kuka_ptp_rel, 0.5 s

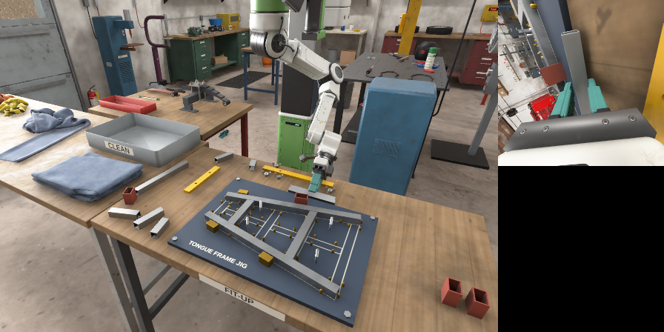R joints -151 68 147 122 127 9 110, 495 274 27, 81 0 -58, -58 0 -81, 29. Torso joints 540. Base. Camera 1398 492 658, -76 -42 -50, -47 88 -1

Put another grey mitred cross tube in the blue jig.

PTP_REL {A1 -4.87, A2 -0.44, A3 -3.95, A4 6.26, A5 5.22, A6 17.19, A7 -4.69}
